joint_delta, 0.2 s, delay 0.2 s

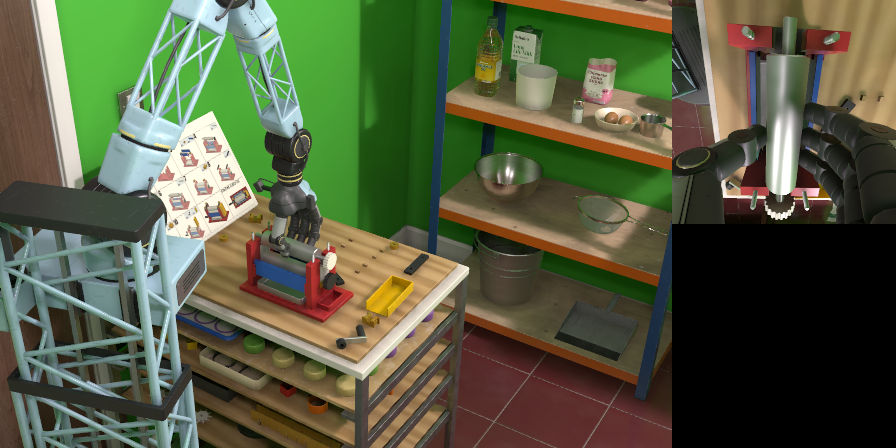R joints 29 29 3 133 -4 17 -4, 484 -209 157, 2 -1 -100, 95 -31 2, 34, tips 0 -30 175, 30 28 178, 0 28 178, -30 28 178. Torso joints 684. Base. Camera -1330 -820 1347, 83 23 -51, 27 -96 0

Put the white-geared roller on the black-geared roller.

R496516496500498483502485t500522492i500488497m500487497r500488497 B500500500
